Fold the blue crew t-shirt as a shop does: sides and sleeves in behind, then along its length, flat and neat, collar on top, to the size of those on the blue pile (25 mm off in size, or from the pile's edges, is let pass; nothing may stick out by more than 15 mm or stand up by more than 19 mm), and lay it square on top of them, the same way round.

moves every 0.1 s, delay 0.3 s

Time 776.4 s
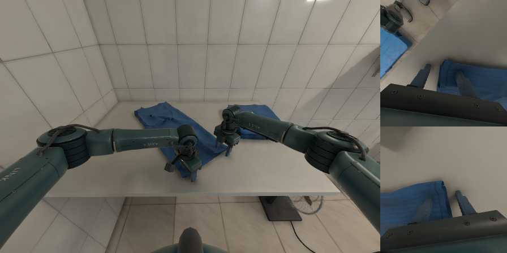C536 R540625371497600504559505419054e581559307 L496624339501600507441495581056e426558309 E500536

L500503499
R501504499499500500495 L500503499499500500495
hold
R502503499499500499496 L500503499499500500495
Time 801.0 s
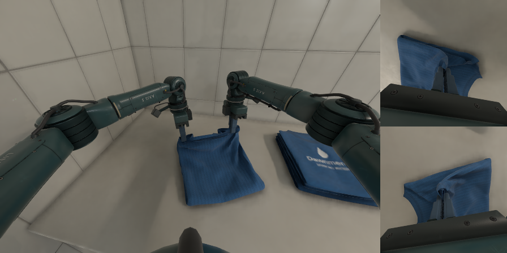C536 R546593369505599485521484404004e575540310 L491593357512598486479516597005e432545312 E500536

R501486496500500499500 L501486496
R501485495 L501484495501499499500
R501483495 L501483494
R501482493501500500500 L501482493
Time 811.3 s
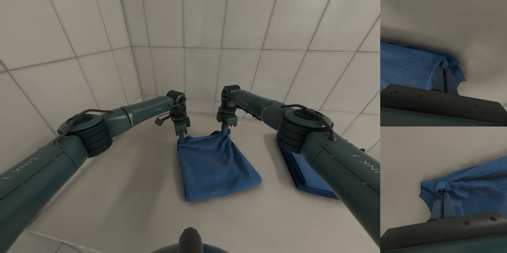C536 R542611386499600503521503402004e561549312 L488611374507600504479497598005e440552312 E500536

L500501502501500500500
hold
hold
hold
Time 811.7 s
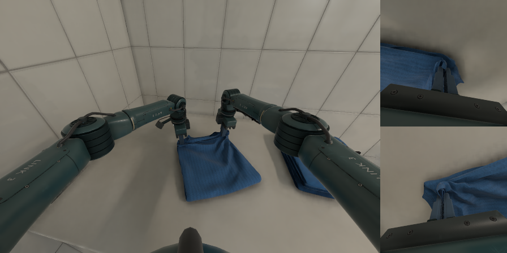C536 R541614388498600507521507402004e560550312 L488614376506600508479493598005e441553312 E500536

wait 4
R500500500500500500526 L500500500500500500525
hold
hold
R500500500
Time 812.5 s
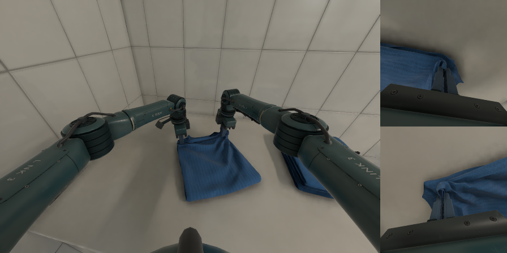C536 R541614388498600507521507402004e560550312 L488614376506599508479493598005e440553312 E500536

hold
hold
hold
hold
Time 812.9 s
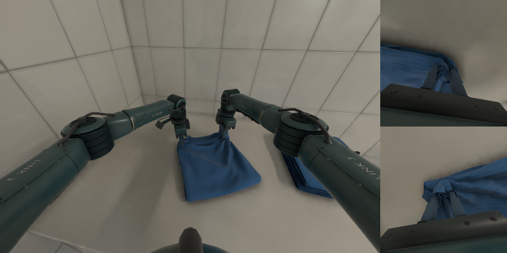C536 R542614388498600507521507402030e560550312 L488614376506599508479493598030e440553312 E500536

R500498502501500500500 L499498501501500500500
R499495504503500501500 L499495504503500501500
R498492505505500501500 L498492506504500501500
R498490506505500501500 L499490506505500501500
R499488506504500501500 L498489506504500501500
R499486506503500501500 L499487505503500501500
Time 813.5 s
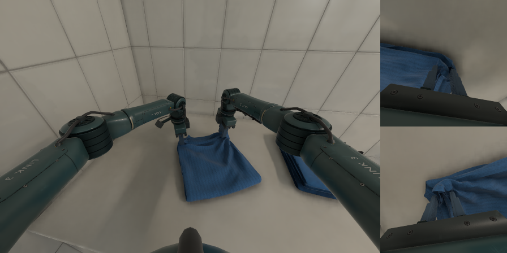C536 R541612389498599511521511403030e563549312 L487612378505599512480489597030e439551312 E500536

R500484504502500500500 L499484504503500501500
R499483503502500500500 L499482503
R500482502 L499482502501500500500
R501482500 L500482500
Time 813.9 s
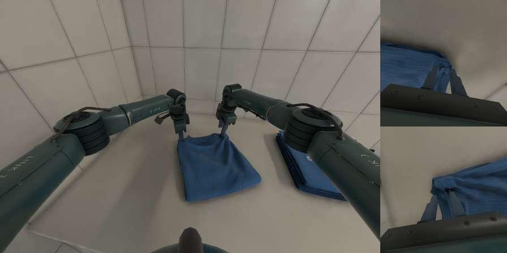C536 R541606392497599515521516403030e565546312 L487606380503598517480484597030e438548312 E500536

R500482498 L500482498
R500482497 L501482497
R502483495 L502483495499499500500
R502483494499500500500 L502483494
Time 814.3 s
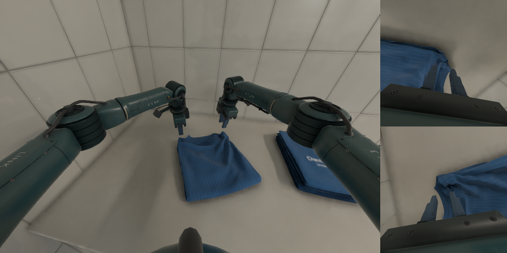C536 R541598392497599517520517404030e567542312 L486598380503598518480483596030e437544312 E500536

R502484492498499500500 L501483493498500500500
R502484491498499499500 L501485492
R502486491498500499500 L502486491498500499500
R502488491497500500500 L502487491497500499500
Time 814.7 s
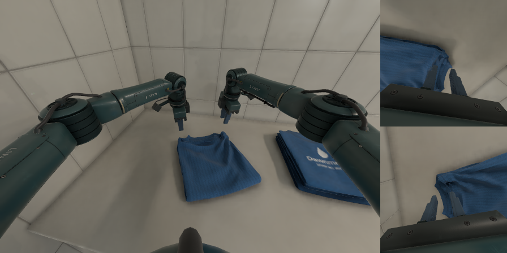C536 R541590389497599515521516404030e571538311 L487590378503599517479484596030e436540312 E500536

R502489492497500500500 L501489491497500500500
R501490492498500499500 L502490492498500500500
R501493493498500499500 L501493494
R501497497 L501497497499500500500
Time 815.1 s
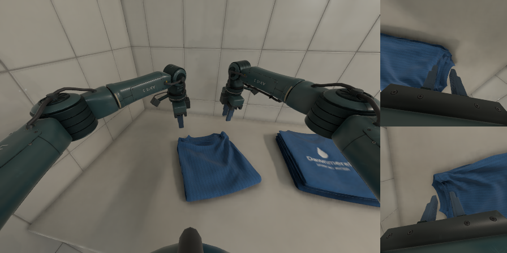C536 R542584385497599512521512403030e573535310 L488584374504599513479488597030e435538312 E500536

hold
hold
hold
R500503502500500500495 L499503502500500500495
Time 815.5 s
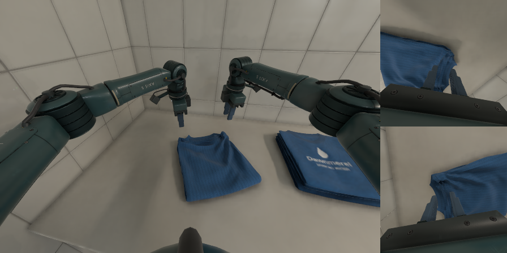C536 R543583384498599510521510403030e574534310 L488583372504599512479489597030e434537312 E500536

R500507504501500500500 L498507504
R499510505501500500495 L498510506
R499511506501500501500 L498511507499500500495
R500513507502500501495 L498513507
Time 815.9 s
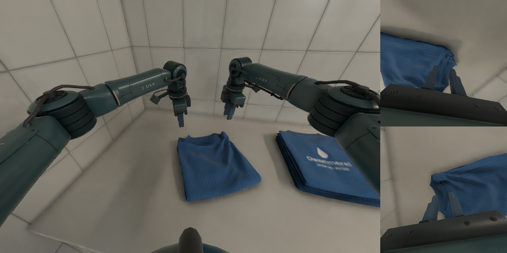C536 R543584384498599511521511403025e573534310 L488584373504599512479489597025e435538312 E500536

R500515507 L497515508499500500495
R500517507502500500497 L497516508
R499518507 L497517508500500500497
R500518507502500501500 L498518508
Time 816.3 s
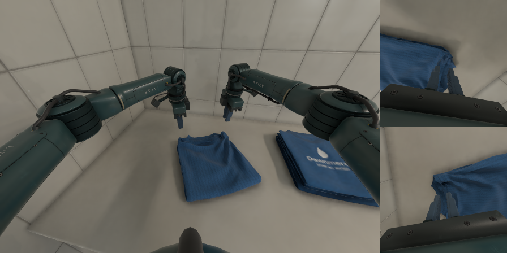C536 R542590387497599513521513403015e572537311 L487590376504599510479491597015e438540312 E500536

R499519507502500501500 L498519507499500500500
R500520506502501500500 L498519506
R500520505502500500500 L498520505499500500500
R501520504502500501500 L499520504
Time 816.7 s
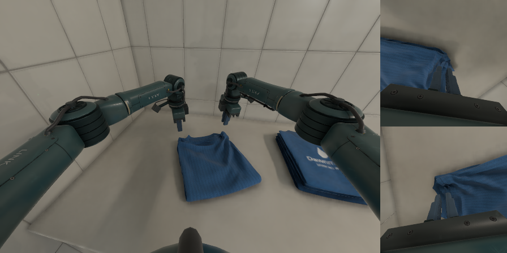C536 R542598390496599515521516403012e569542311 L486597380504599509479492597012e441544312 E500536

R500519503502500501500 L499520503
R500519502 L499519501
R500519502 L499518501500500500500
R500518501 L500518501
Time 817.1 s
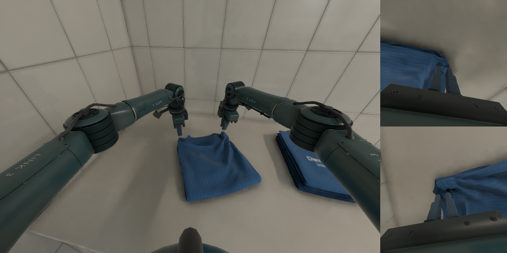C536 R542607392496598518521519404012e568546311 L485606381504600508479493598012e445549312 E500536

R500516501 L501517501
R501515501 L500515500
R501513500 L500513500
R500510500 L500510501
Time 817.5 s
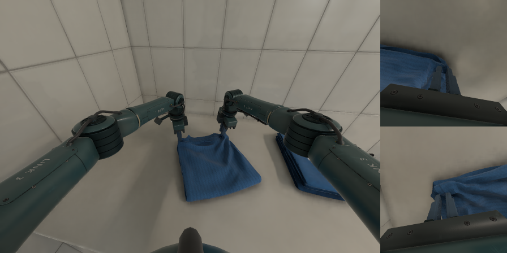C536 R542615393496598518521519404012e566551311 L485614382504600508479493598012e447552311 E500536

R500509500 L500508500
R500505500 L500505500
L500502500
hold
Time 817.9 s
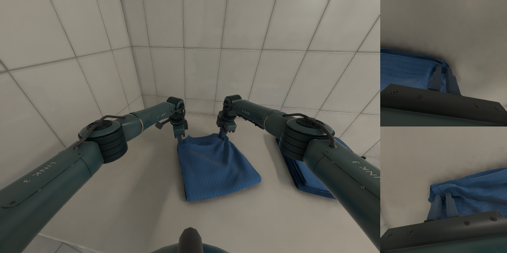C536 R543620393496598518521519404012e564553311 L485619382504600508479493598012e449555311 E500536

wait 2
R500501500
R500503501 L500502500
R500504501 L500504500
R499505501 L500506500
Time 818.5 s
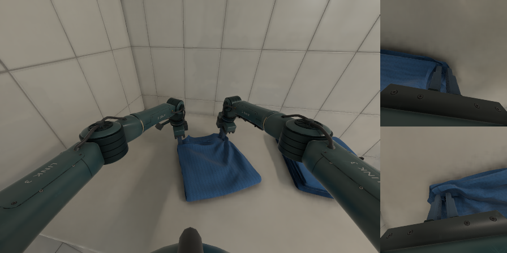C536 R543620393496598518521519404012e564553311 L485619382504600508479493598012e449555311 E500536

R500505501 L500505501
R500505501 L500504501
R500505501 L501504500
R499506501 L500504500
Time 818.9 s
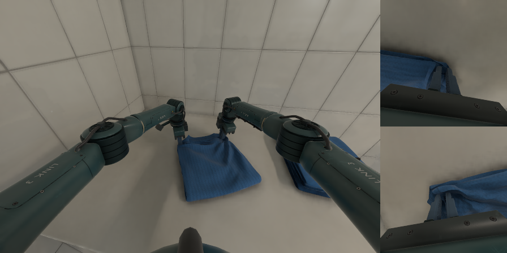C536 R543621393496598518521519404012e562555311 L485621382504600508479493597012e450556311 E500536

R500506501 L500504500
L500504500
L500504500
R500505500 L500504501
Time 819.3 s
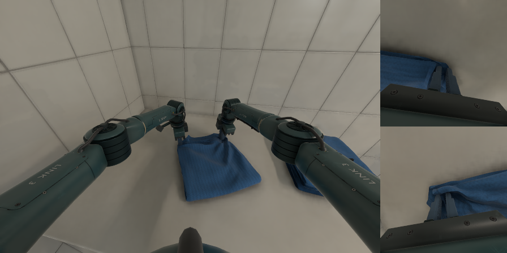C536 R543623394496598519521519404012e560556312 L485622382504600508479493597012e451556311 E500536

L500505501
R500506501
L500505500
hold
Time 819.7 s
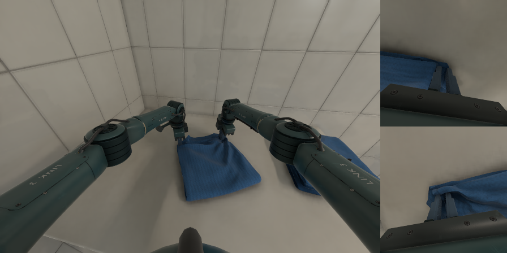C536 R543623394496598519521519404012e560556312 L485622383504600508479493597012e452557311 E500536

hold
L500506501
hold
hold
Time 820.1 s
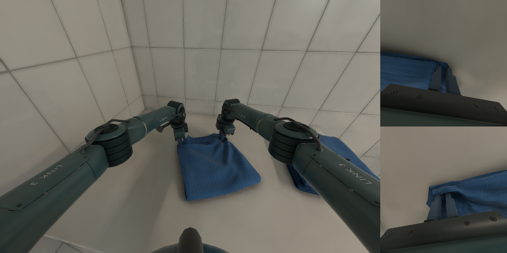C536 R543623394496598518521519404012e559556312 L485622383504600509479493597012e452557311 E500536

hold
hold
R500502501 L500501500
R500497501 L500496500
R500492501 L500490501
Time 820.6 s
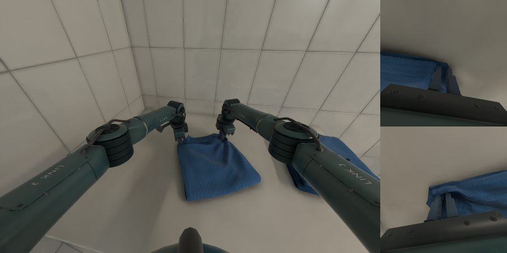C536 R543623394496598519521519404012e559556312 L485622383504600508479493597012e452557311 E500536

R500487500 L500485501
R500483500 L500481501
R500481500 L500480500
R500479500499498500500 L500480500499501501500
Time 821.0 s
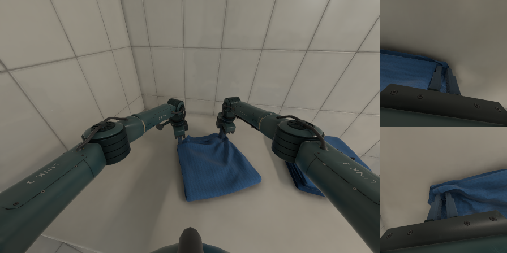C536 R542620394496598518521519404012e562554311 L485618382504600508479493598012e450554311 E500536

R500479499498496499518 L499479500498502501500
R501479497497493498500 L496479499498503501500
R502480495495490498537 L492479498498504501500
R503479494495489498500 L489480496498504501500
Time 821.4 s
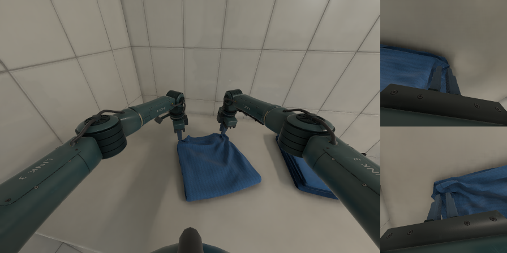C536 R543611394496598517524518404013e563549312 L485609382503600507480494598012e449550311 E500536

R504480493495489497539 L487481496498504502500
R505481493495489497500 L485483496497504502500
R504484492495490498540 L485484496497503501500
R505485493496491498532 L485486496498503501500
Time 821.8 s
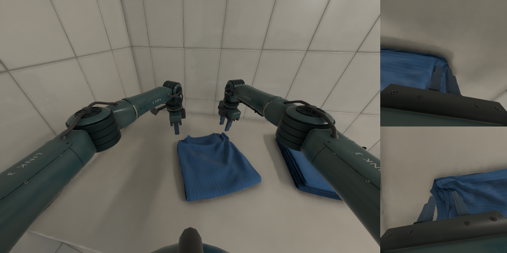C536 R544601391497600509539510408049e560544312 L480600381502600504486496599012e445545312 E500536

R504486493496492498540 L486488496499503501500
R503489494497494499534 L488490496499502501500
R503492495498495499500 L490493497498501501500
R503496497498497499500 L495497498499501500500
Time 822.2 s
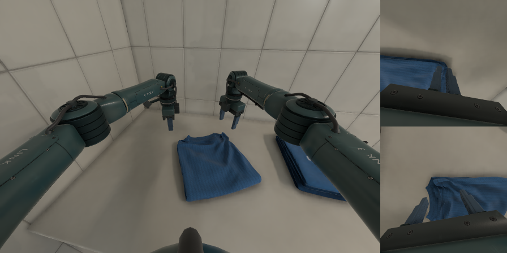C536 R546595388499600502552502415085e558541312 L474594379500600501491499600012e439542312 E500536

R501499499 L499499500
L499500500500500500500
hold
hold
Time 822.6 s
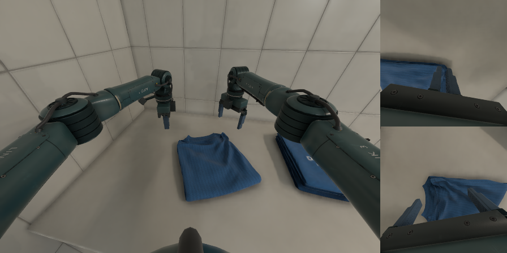C536 R546592386500600500556500417110e557539312 L471592378500600500493500600012e436541312 E500536

hold
R504498498501501500500 L503500500500502500518
R509496496502503500500 L507500499500505501530
R513495494502504500500 L511500497501507501500
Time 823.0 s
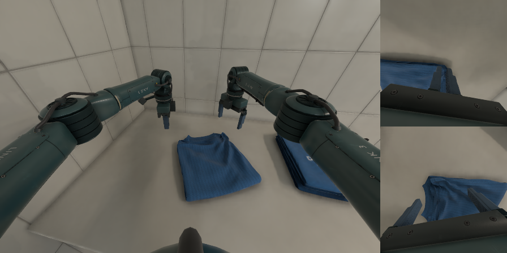C536 R547592386500600500556500417110e558539312 L471592378499600500493500600012e437541312 E500536

R514495493502504501500 L512500497501509501527
R516494492502504501500 L512501497500510501500
R518493490502505500500 L514501496500511502520
R520493489503506500500 L516501496501512502500
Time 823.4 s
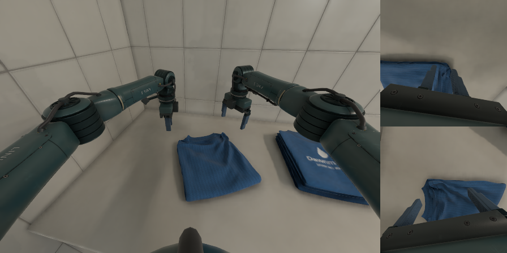C536 R551590384500600503552502414110e572538311 L475592377498600501503500600044e439541312 E500536

R521492488503506500500 L516501496501513502514
R522492487503506501500 L517501496501513502500
R523492486503507501500 L518501496501514502514
R524492485503508500500 L519502495501515501500
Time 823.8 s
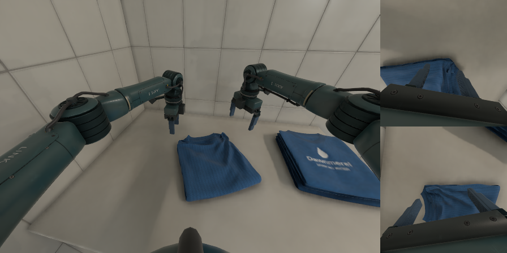C536 R560587379501600507544506411110e587536306 L482593375495600502521499598073e443541312 E500536

R524492484503508500500 L518503495501515501514
R525493484503507500500 L518503495501516502500
R525493483503507500500 L519503496501516503514
R525494482504508500500 L519504496502516502500
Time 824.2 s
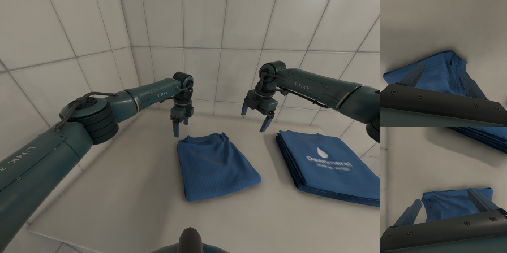C536 R570584373501599512534511406110e601535298 L490593374494600505542499591096e447541312 E500536

R525494482504508500500 L518504496502516502500
R525494482504508501500 L517504495501516502500
R525494482504508501500 L517505495501516502500
R524495483506509501500 L517506496501516502500
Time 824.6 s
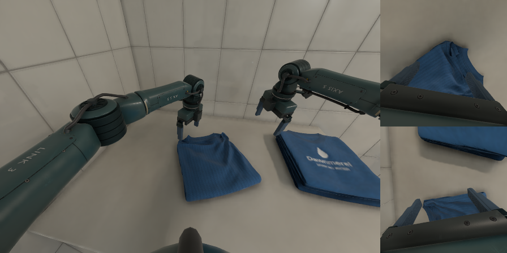C536 R581581365503598518522517404110e612534288 L498595372491599509563499577110e452541311 E500536

R523496483508509502500 L516506497501516502500
R522496482509509502500 L515508497501515501500
R521496482508509502500 L514510496502514501500
R519496483508508501500 L513513497502514500500
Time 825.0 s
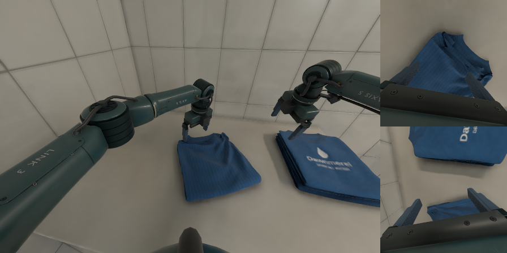C536 R592579357504596527509527404110e622536276 L506597370491599512580500560110e457542311 E500536

R518497484508508501500 L512515497501513500500
R517498484507507502500 L511516497501512500500
R516498485506506502500 L510516498502511501500
R514498487506506501500 L509515498502510501500
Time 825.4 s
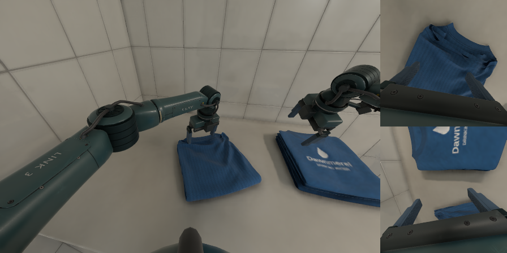C536 R601577349506592539496539408110e629538262 L511603369493598516591500541110e459545310 E500536

R512498488505506501500 L508514498501509500500
R510499489504505501500 L506512498501508500500
R508499492504503501500 L505509499501506500500
R504499496 L503505499500503500500
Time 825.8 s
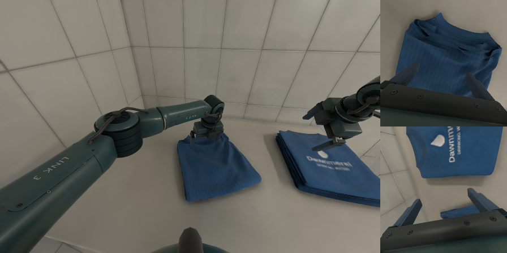C536 R607576343509588546487547413110e632540251 L515610368494598519596500526110e461548310 E500536

R501500499500501500500
hold
R500500500500500500500
L500500500
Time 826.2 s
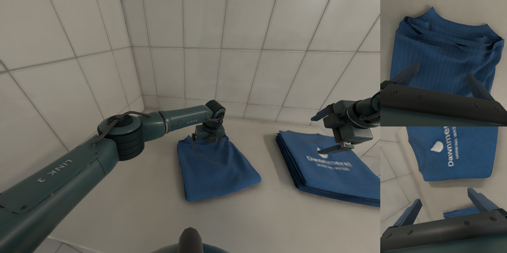C536 R609576341509587549484550415110e633540247 L517612367495598520598500521110e461550309 E500536

L500503500
L500506500
L500509500
L500510500
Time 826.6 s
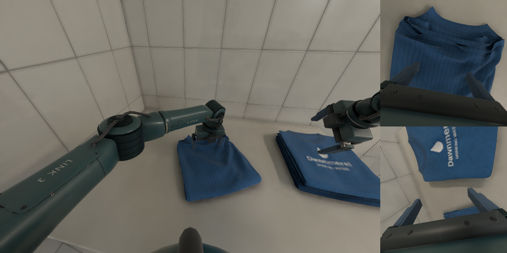C536 R609576341509586549484550415110e633541247 L517613367496598520598500521110e461550309 E500536

L500511500
L500512501
L500510501
L500507500
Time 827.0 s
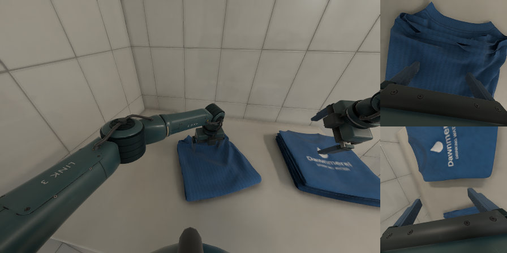C536 R609576341509587549484550415110e633541247 L517617367496598520598500521110e462552309 E500536

L500504500
hold
hold
hold
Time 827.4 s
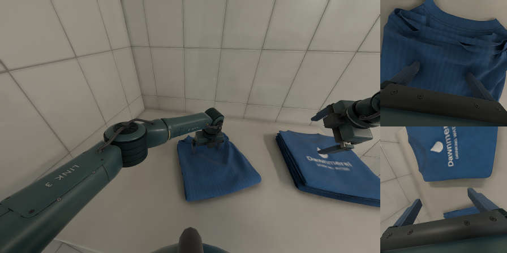C536 R609576341509587549484550415110e633540247 L517620368495598520598500521110e463554308 E500536

hold
L500501500
L500502500
L500503500
L500503500
L500502500
L500502500
